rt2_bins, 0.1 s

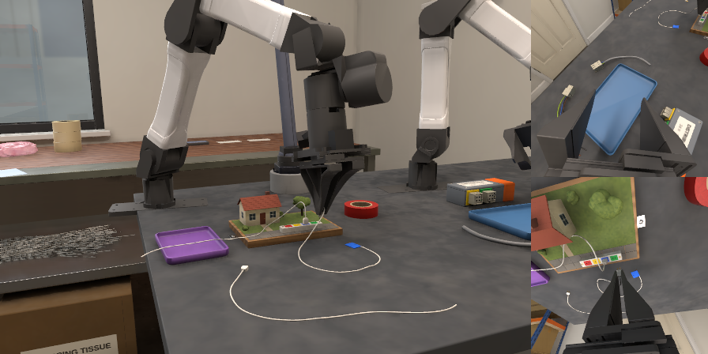R 340 -36 50, 19 3 -98, -15 99 0, 7. L 322 365 116, 60 -53 -60, -78 -55 -29, 75. Camera 976 -240 234, -96 18 -20, 18 98 -2

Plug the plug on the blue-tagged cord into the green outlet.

0 125 126 127 128 123 128 248 128 128 128 128 128 128 0
